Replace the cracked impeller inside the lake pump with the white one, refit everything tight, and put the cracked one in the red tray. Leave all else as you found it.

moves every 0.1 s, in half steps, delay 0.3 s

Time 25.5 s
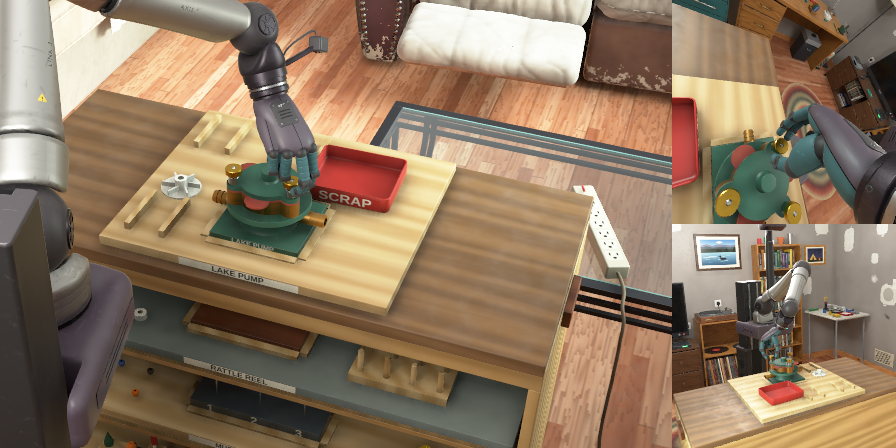C537 R493745602496599510544510411030t516524624i524570626m507569626r490540566l479539560e409651575

R496502496498622505500i500498499m500498499
Rt500505498i500497498m500498498
R496502497501496502500t501511497i499494498m499495497r500500497l500500498
R498502496501428502500t501511497m499494498l501500497
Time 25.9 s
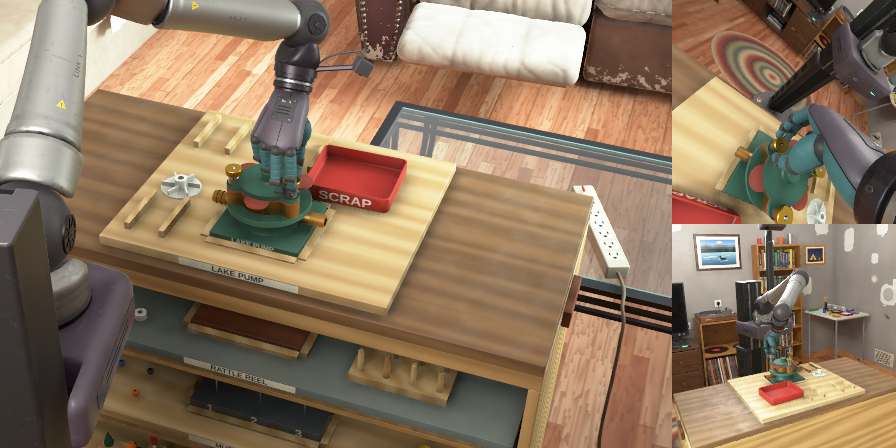C537 R493745602505599509459510409023t515527625i524565626m507566626r490540566l479539560e422661582

R498500496500378500500r500500497
R501500497500354500500t500511497i499494498r500500497l501501497
R501498497500346500500t499513496i499493498m500495498r500500497
R502500499500342500500t499515496i499492498m500494498r500500497l500500498
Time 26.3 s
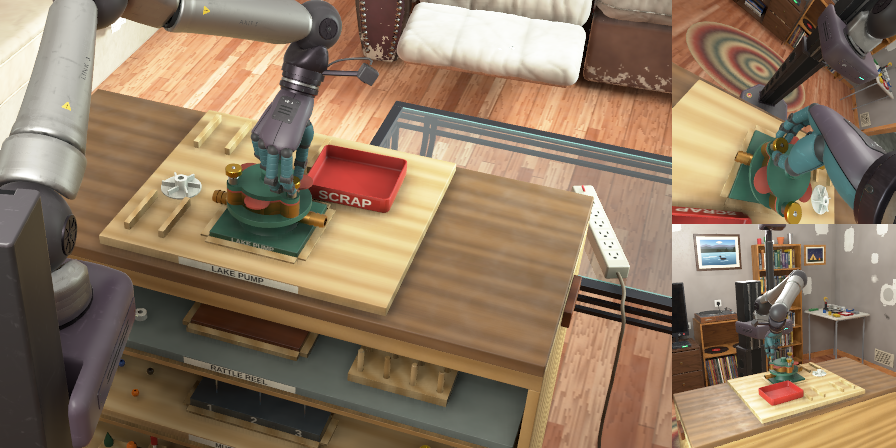C537 R493745602503600509461510408020t516529624i523564625m506564625r490540563l479539557e425662582

R502500499499342498500r500500497l500500498
R500500500499342498500l500500498
R500500500499342498500r500501498l500501498
R499500498499342498500
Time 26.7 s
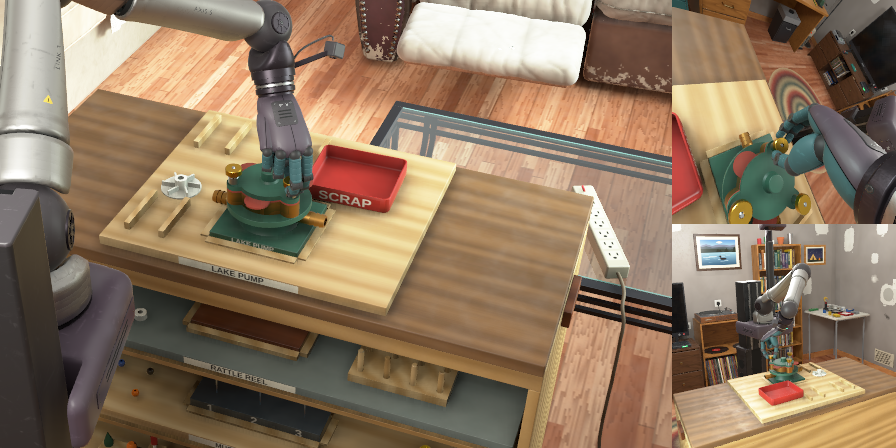C537 R493745602495599509543511410019t516530624i523563625m506564625r491540560l479539555e412654577

R499500498499348498500
R499500498502358499500t498514496r499501499l500501499
R499500498502372499500
R499500498502388499500
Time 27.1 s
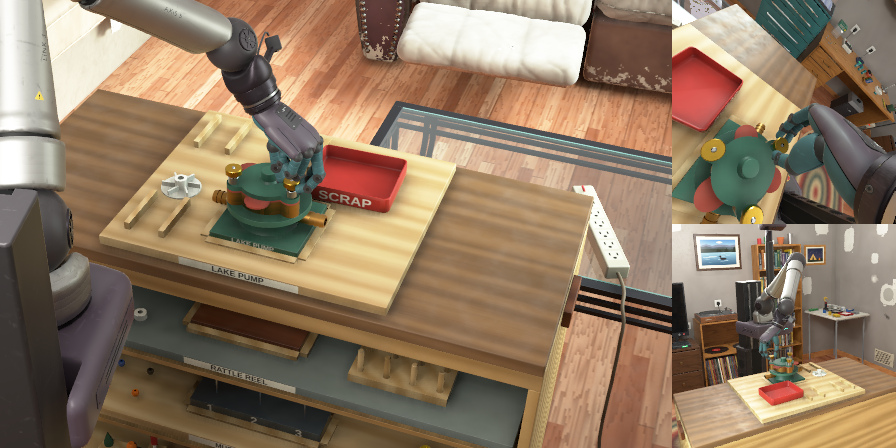C537 R493745602490599502597510476019t516530624i523563625m506564625r491540558l479540552e408640565

R499500498501402497500r500501499l500501499e614476432
R499500498502410499500e614490437
R498500496502414499500
R500500496503416501500r500501499e618510437
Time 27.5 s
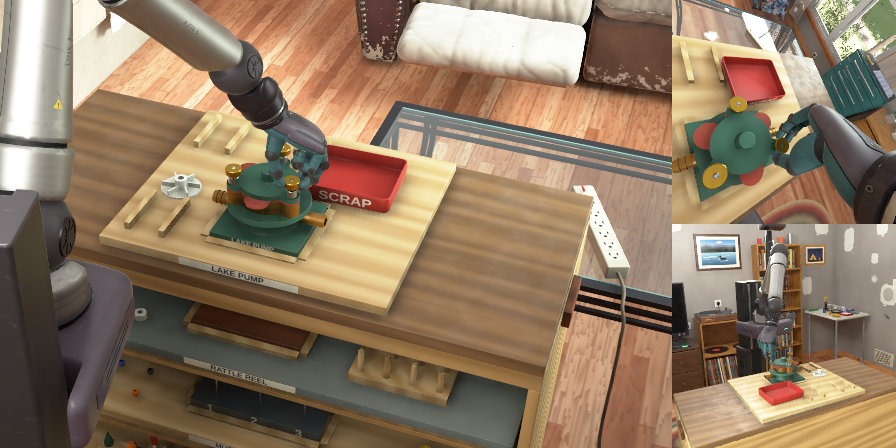C537 R493745602491599495589511544019t515530624i523563625m506564625r490541557l478541552e423628549

R500498496503418501500
R501498497503418501500e606528452
R501500497503406501500
R499498498503388501500
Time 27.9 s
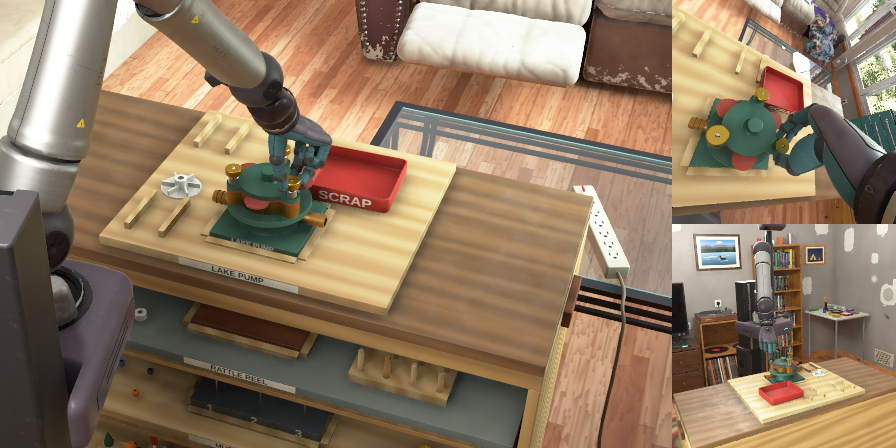C537 R492745602494599491563510577019t514530624i523562625m506565625r490542556l478542551e441625534

R499498498503370501500
R498498496503356501500t501516495i499494498
R500498496503348501500
R500498496503346501500
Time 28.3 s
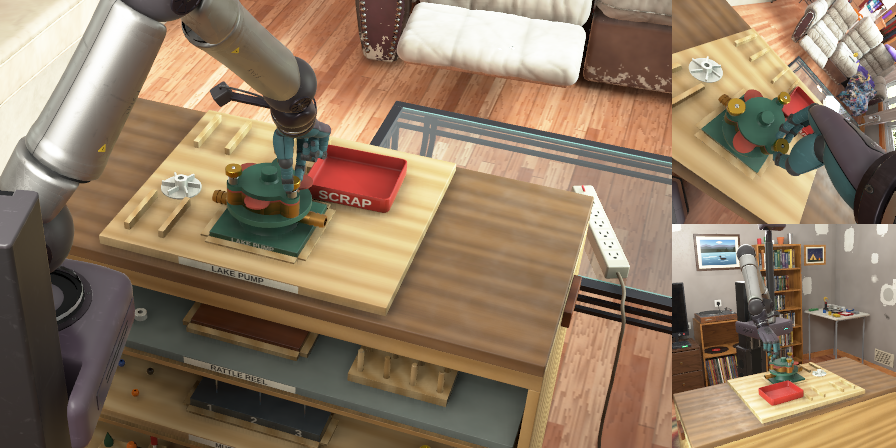C537 R492745602500599489508511599019t514529624i523562625m506564625r490542556l478542551e458629521

R500498496501344502500
R500498496500344500500
R498498496500344500500
R498500496499344498500t497515495
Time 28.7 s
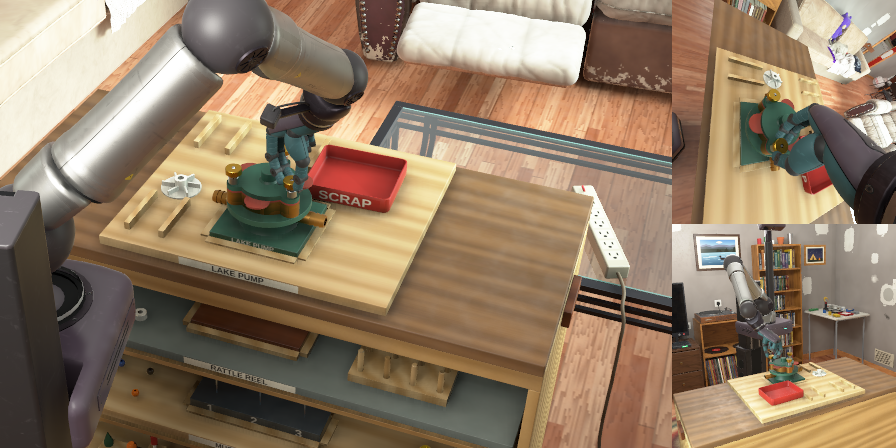C537 R492745602507600494431510572019t516529624i523562625m506564625r490542556l478542551e476641516

R498500496497344499500
R498498496497344499500
R498498496497362499500t498508498i499495499m500496499e494552597
R498498496497400499500t501500500i500499500m500499500
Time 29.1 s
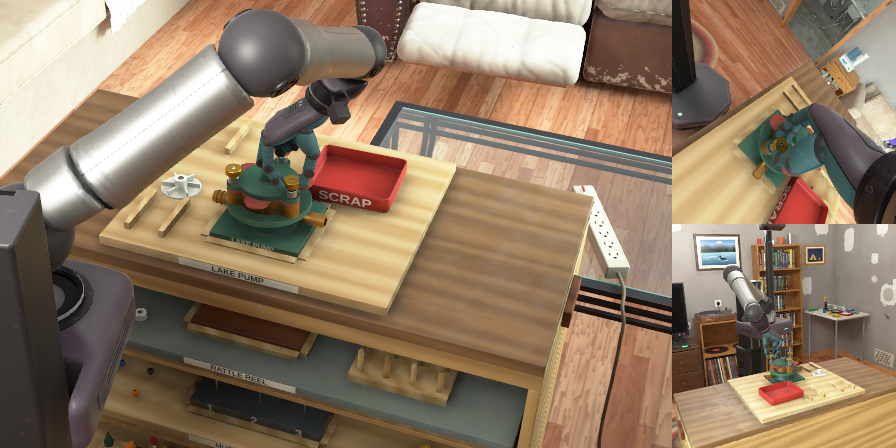C537 R493745602509600503401510493019t516530624i524563625m506564625r490542556l478542551e484653525

R496498497496442497500t501498500i500502500m500501500
Rt501496500i500504500m500504500
R498500496499490498500
hold
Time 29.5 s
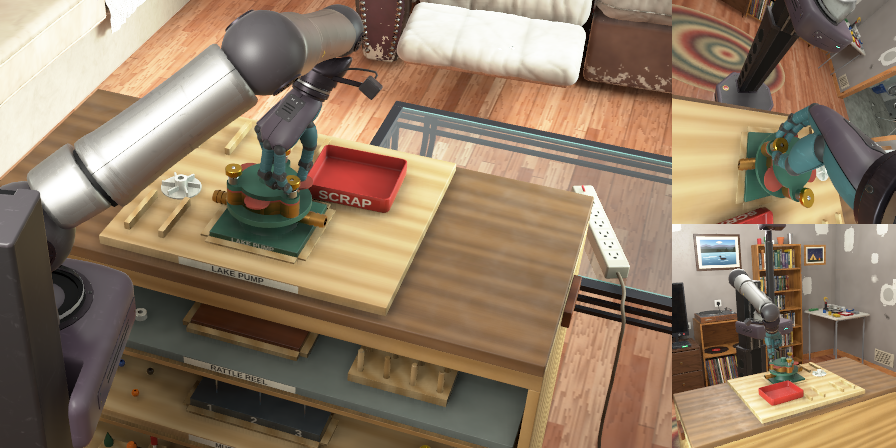C537 R493745602505600508429509430021t516529624i524564626m506565626r490542556l478542551e484658536

R498502496t499499500i500502500r500498502l500499501
Rt499499500r500498506l501498505
R496502497500506500500r500500505l500498504
R496500497499544498500r500499504l501498506
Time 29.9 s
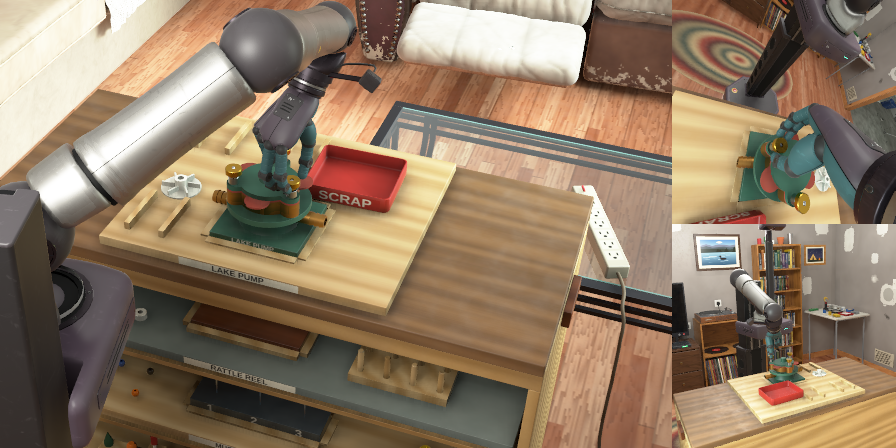C537 R493744602505600508435509425028t517526624i524568626m506569626r490542556l478542551e484658537

R496500497499592498500r500500502
R499500498500632500500r500500502l501499504
R499500498502650499500t499499501r500500502l500500502
R499500498503656501500r500500502
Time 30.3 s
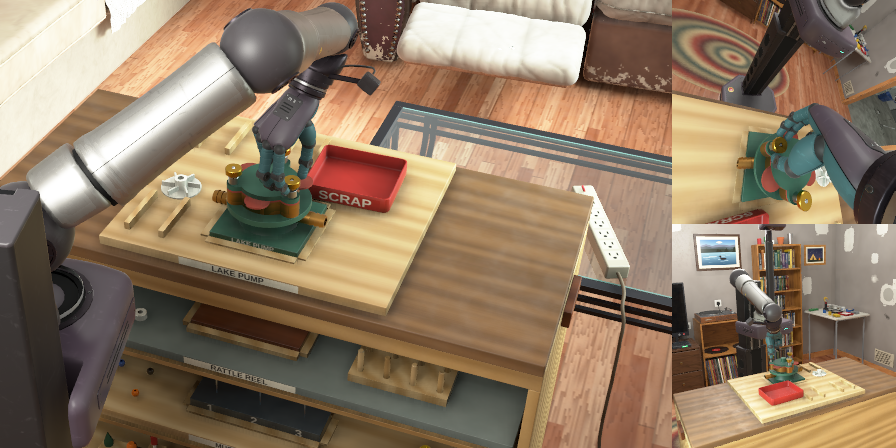C537 R492745602507600506426509433029t516525624i524569626m506569626r490541562l479539557e484658537

R497498499501658502500t499500500r500500502
R497498499501658502500r500500502
R498498501501658502500
R500500500502658499500
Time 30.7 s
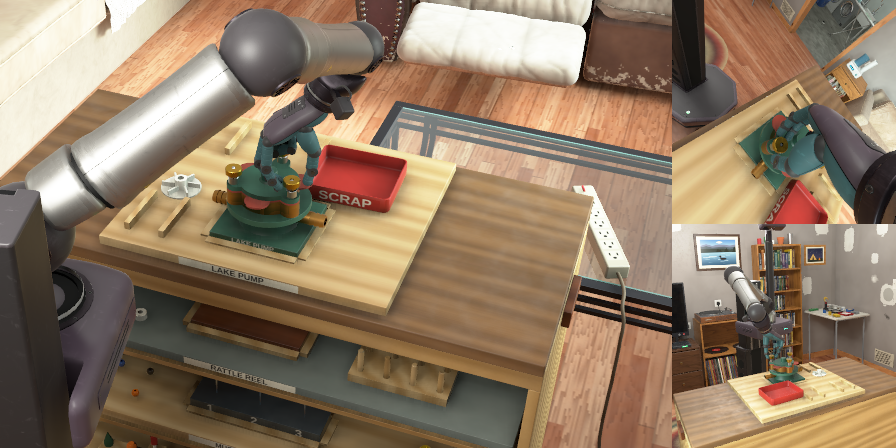C537 R493745602510599499401511508030t515524625i524569626m506569626r490540564l479539559e485654527

R501500497502658499500
R500500496502654499500
R502500495502650499500
R502500495502632499500
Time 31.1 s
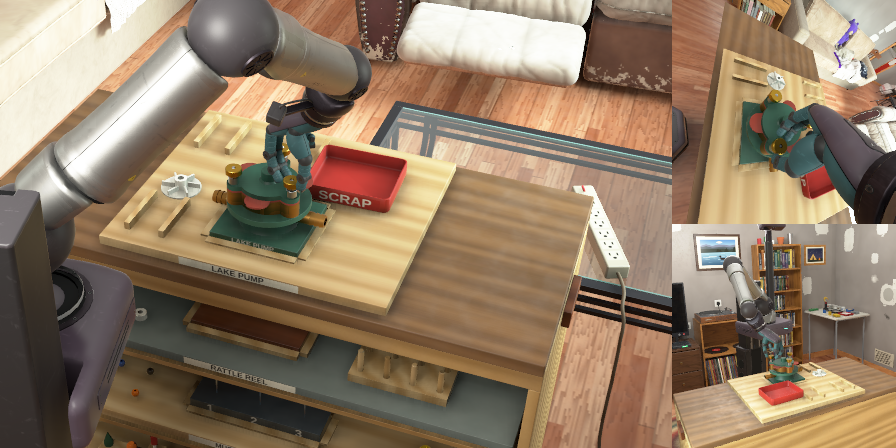C537 R492745602506599491443511582030t515525624i524569626m506569626r490540566l479539559e477642517

R502498495503612496500
R502496495503596496500e395474599
R500496496501586497500
R500498496502582499500e394498611
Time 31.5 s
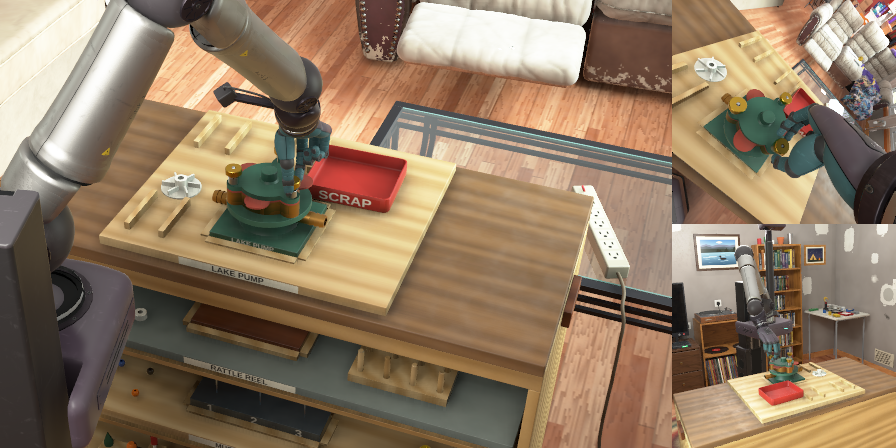C537 R492745602497599489520511597030t515525624i524569626m506569626r490540566l479539559e460630520

R501498497501580497500e390510615
R503498496501580497500
R503498496499582498500e391530612
R502498495499592498500
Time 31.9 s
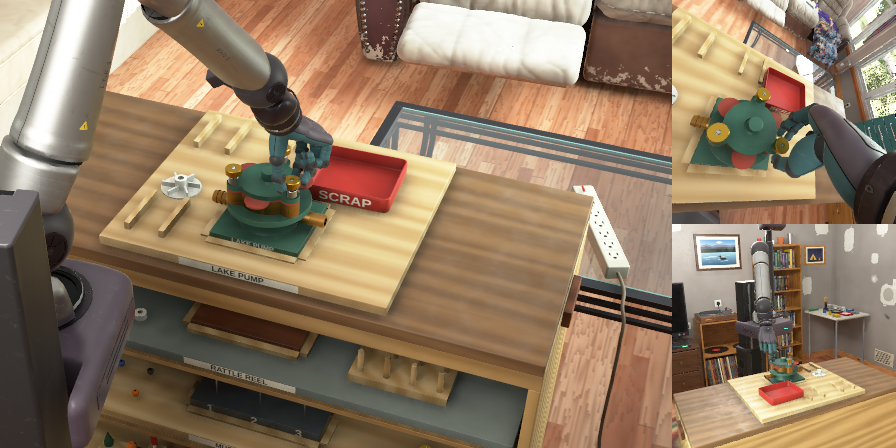C537 R492745602493599492565511576030t515525624i524569626m506569626r490540566l479539559e443625532

R502498495498602496500e386560621
R500498496498616496500
R501498497498632496500
R500498496497644499500
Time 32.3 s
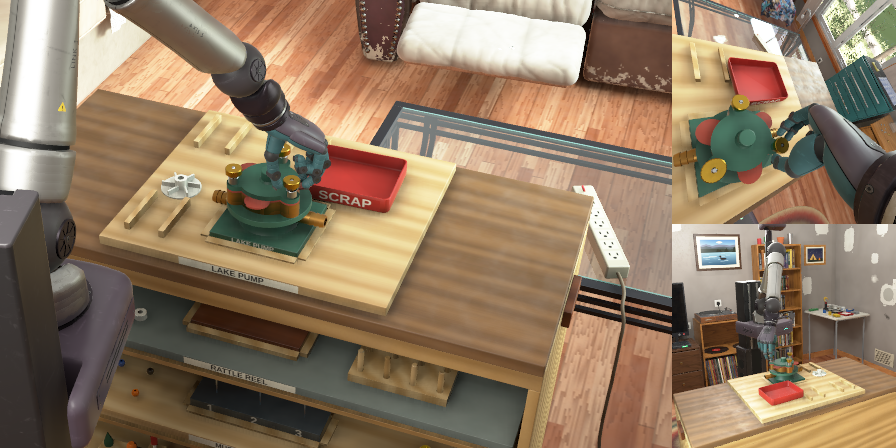C537 R493745602490599496592511537030t515525624i524569626m506569626r490540566l479539559e426626546

R498500496497652499500
R496500496497656499500
R496502496497658499500
R495502494498658501500
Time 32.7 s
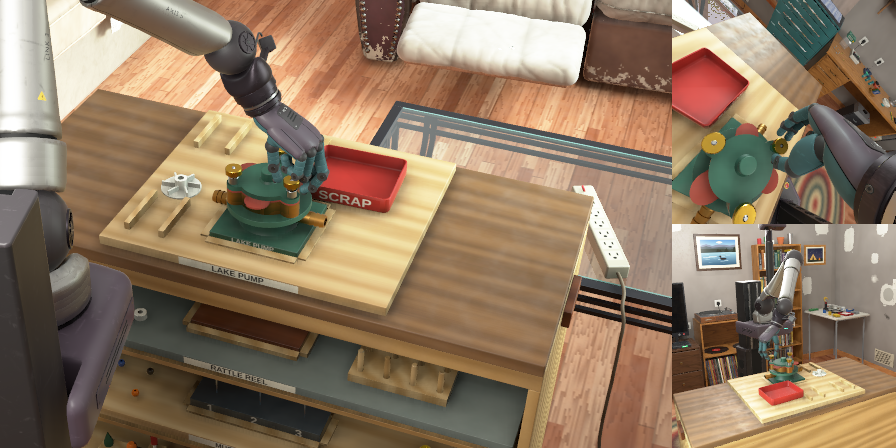C537 R493745602490599504593510465030t515525624i524569626m506569626r490540566l479539559e410637562

R495504494499656503500
R497502495499656503500t500505500i500494500m501495500
R497502495499656503500
R497502495497638504500m500494500
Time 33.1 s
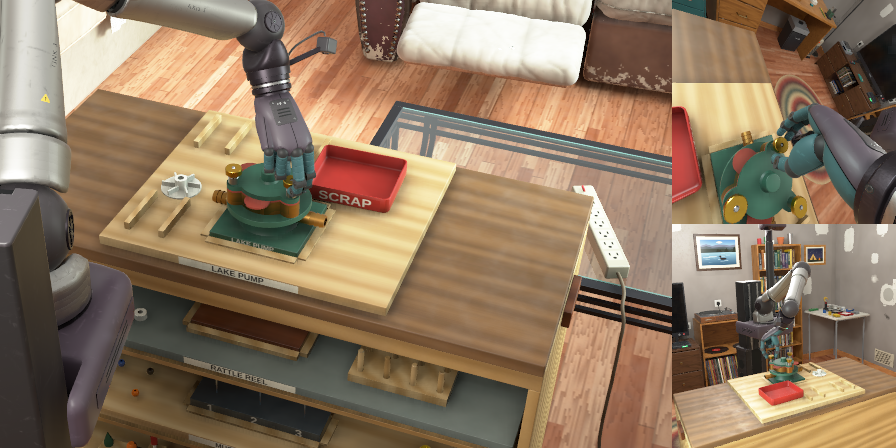C537 R493744602498599510531510406030t515525624i524569626m506569626r490540566l479539559e411652576

R496502497500594504500t500501500i500498499m500498499
R496502497500528504500t501506498i499496498m499496498r500500499l500500499
R498502496501454502500t502513496i499493498m500494497r500500497l501500497
R500500496501396502500t502512497
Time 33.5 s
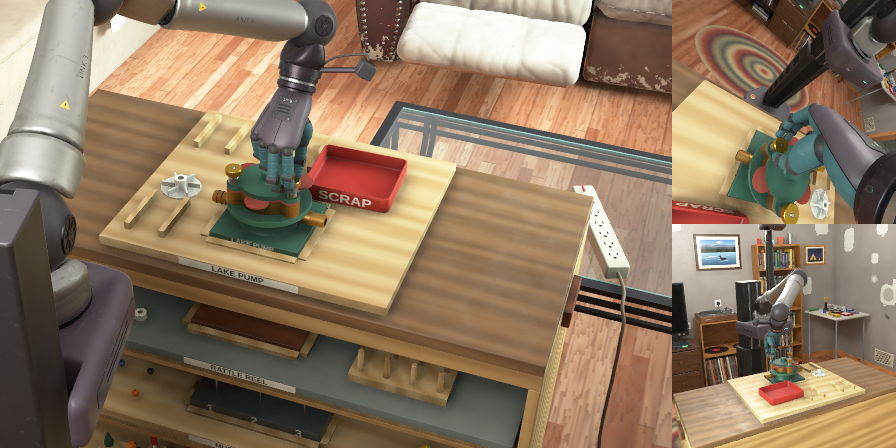C537 R493744602506600508451510413022t515528624i524565626m506566626r490540566l479539559e424661581

R501500497500362500500r500500497
R501500497500348500500t500512497i499493498r500500497l501500497
R501500497500344500500t500514496i498492498m500495498
R502500499500342500500t500515495i498491497m500494498r500500497
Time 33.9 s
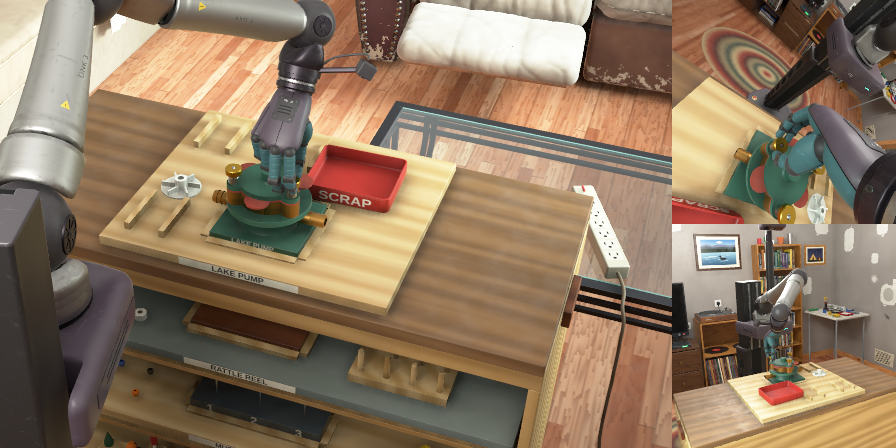C537 R493745602502600510472510404020t516529624i524564625m506564625r490540563l479539557e424660581

R502500499499342498500r500500497l500500498
R502500499501342497500
R502500499501342497500r499501498l500501498
R500500500502346499500
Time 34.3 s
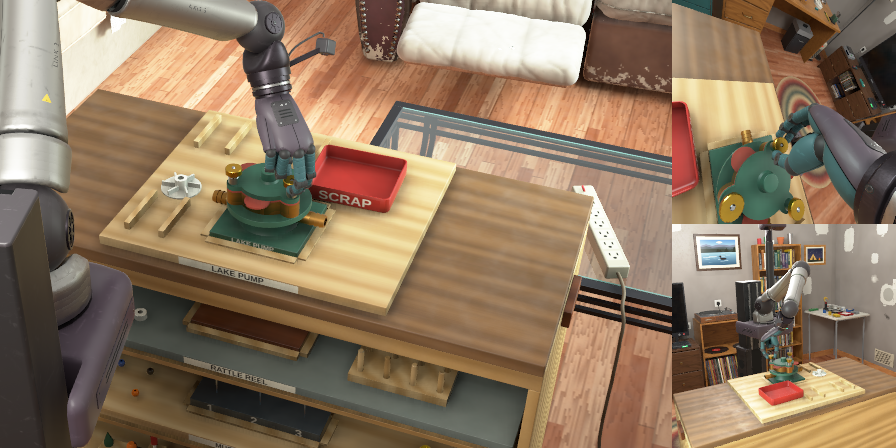C537 R493745602493599508555510417019t516530624i524564625m506564625r491540560l480539554e411651575

R500500500501356497500
R500500500502366499500t500515496r500501499l500501499
R497500499502384499500
R499498498502398499500
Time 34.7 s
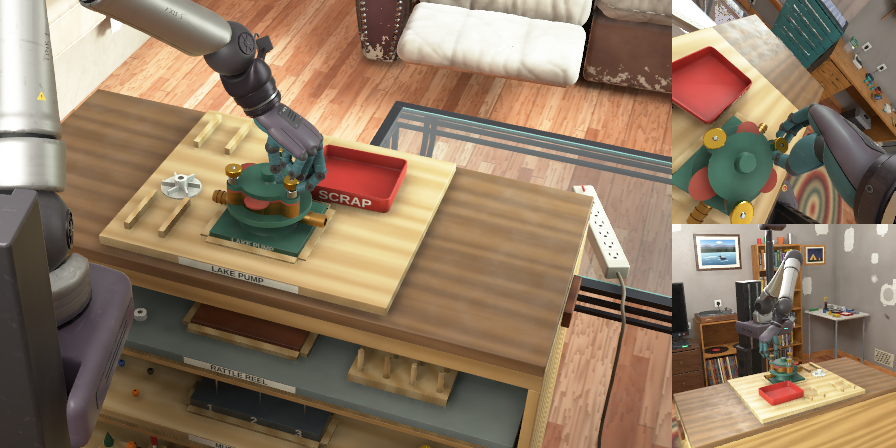C537 R493745602489599500599511489019t516530624i524564625m506564625r490541558l479540552e410637562

R499500498502410499500i499492498r500501499l500501499e609486437
R499500498502416499500
R499500498502418499500t499510497i499494499m500497499e611508440
R499500498500418500500r499501499
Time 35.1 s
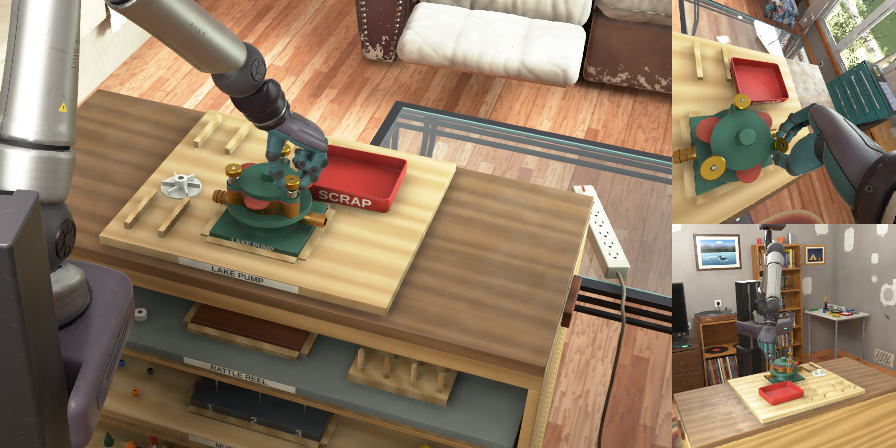C537 R493745602492599494585510552019t515530624i524564625m506564625r490542557l479541551e427626545

R499498498501418502500t500512497m500496499e607524449
R498500496501412502500t501515496i499493498m500494499
R498498496503396501500t502516495i499492497m500494498
R498498496503376501500t501511497i499495498m500497499e629568454
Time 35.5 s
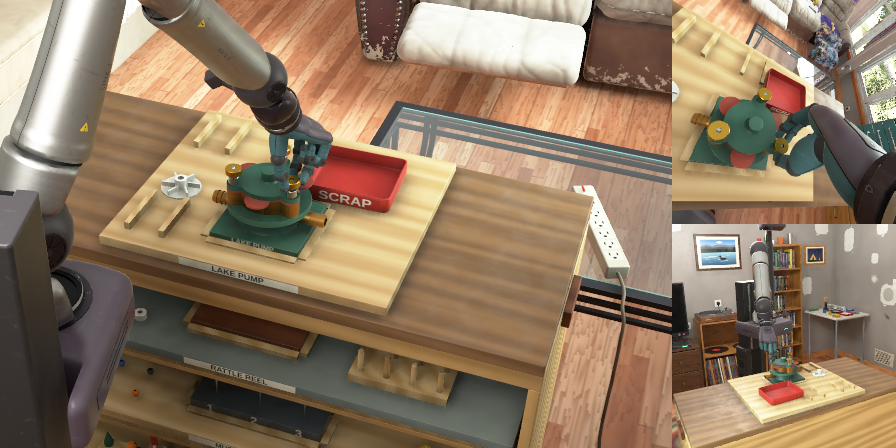C537 R493745602496599490553510584020t514529624i524563625m506564625r490543556l478542551e444625531

R498498496503360501500t502513496i499495498m500496498
R498498496503350501500t501511497i499496499m500497499
R498498496503346501500t501513497i499494499m500496499
R498498496501346502500t501515495
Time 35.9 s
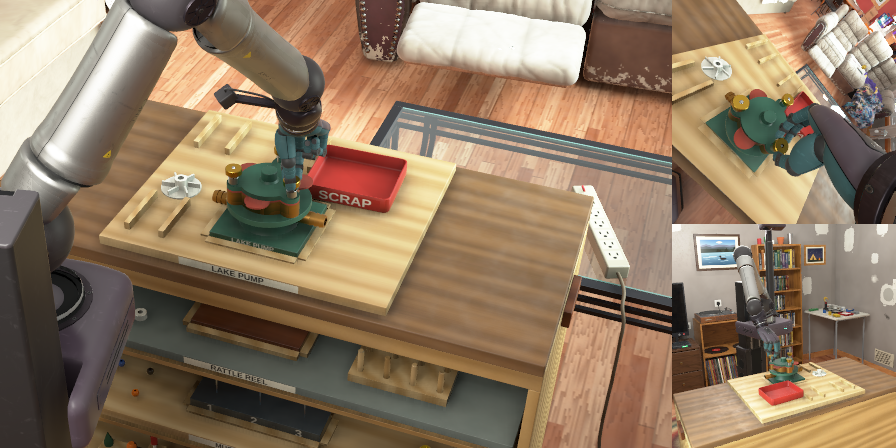C537 R492745602501599489496511599020t514529624i524563625m506564625r489543556l478542551e462630519

R497498495501344502500t500517495i498492498m500495498
R497498495500344500500
R497498495500344500500
R499500494499344498500
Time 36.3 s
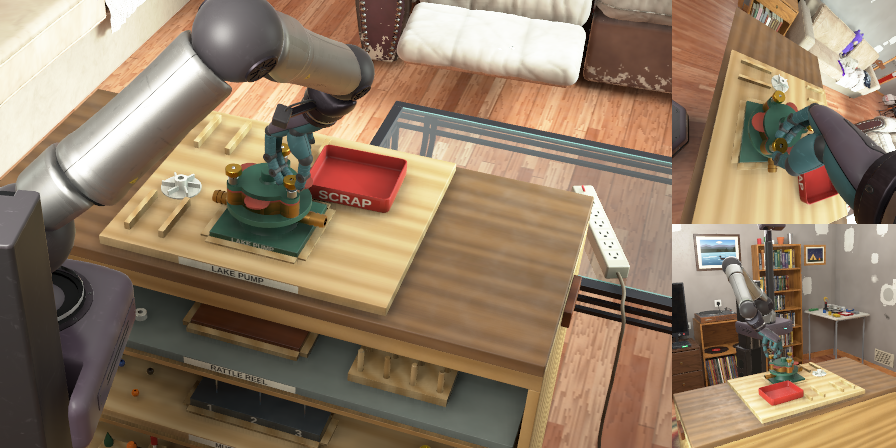C537 R493744602508600494422510562020t516529624i524564626m506564625r489543556l478542551e478643516

R498498496499344498500
R498498496499352498500t499511497i499493498m500495498e495556603
R498498496497386499500t500504499i500498499m500498499
R498498496496426497500t500499500i500501500m500501500
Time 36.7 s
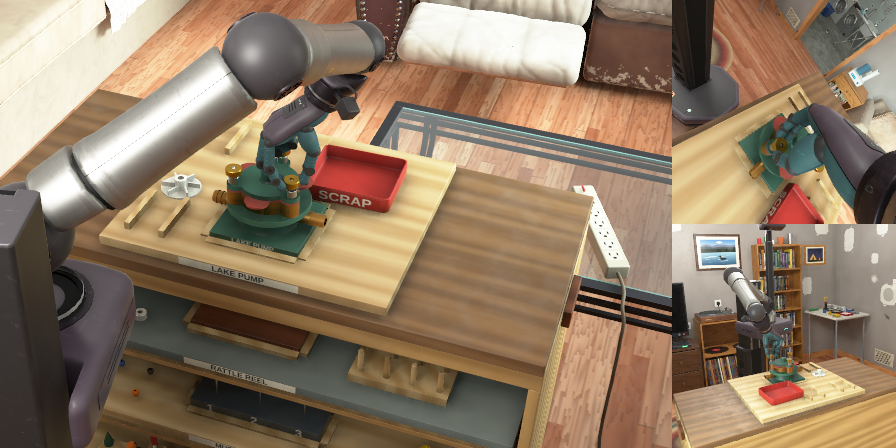C537 R493744602509600504403509480019t515530624i524564626m506564625r489543556l478542551e485655527

Rt500497500i500503500m500503500
R498498496499484498500t500496500i500504500m500504500
R498500496
Ri500503500m500503500r500499501l500499501
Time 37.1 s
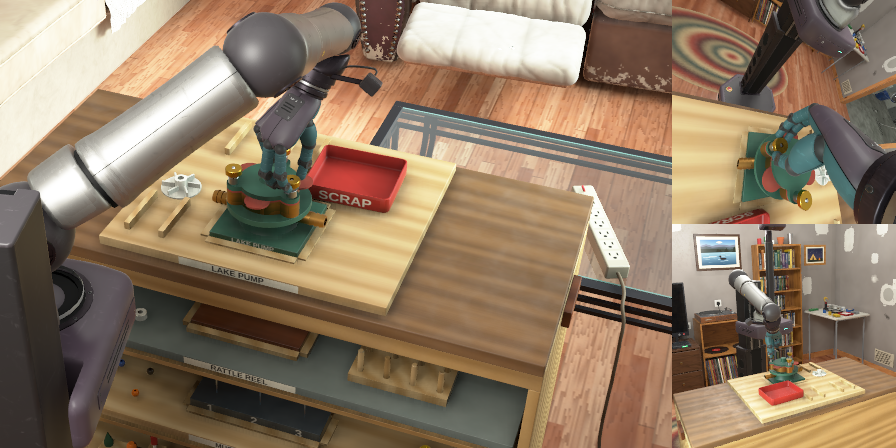C537 R493744602505600507432509427022t515528624i524565626m506565626r489543556l478542551e485659536

Rm500501500r500499502
Rr500498506l500499504
R496500497499528498500t500499500r500499505l501499504
R496500497501574497500l501499506
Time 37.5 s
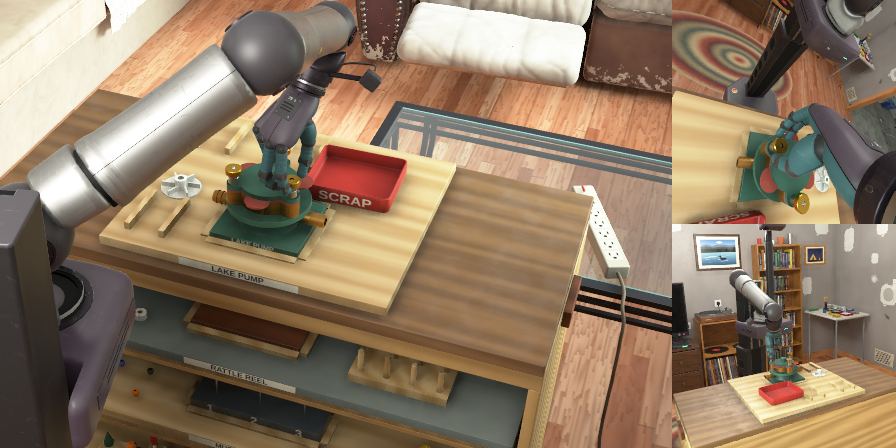C537 R493744602505600507435509425029t515525624i524569626m506569625r490542556l478541551e484659537

R497500499502618499500r501498503
R499500498502644499500r501499503l501499504
R499500498501656502500r500499503l500500502e509484446
R497500499501660502500
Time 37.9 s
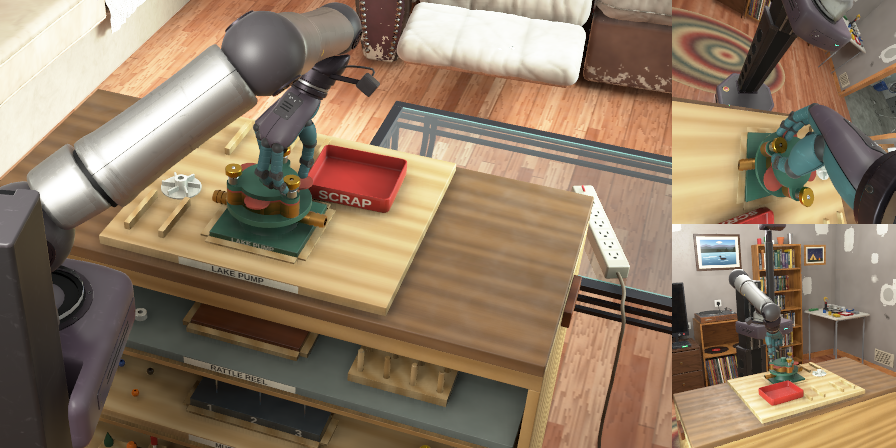C537 R493744602508600506420510440030t515525624i524570626m506569625r490541562l478540556e484659536

R497500499501660502500r500500502l500500501
R497498499503660501500r500501501
R500500500503660501500r500501501
R500500500503660501500
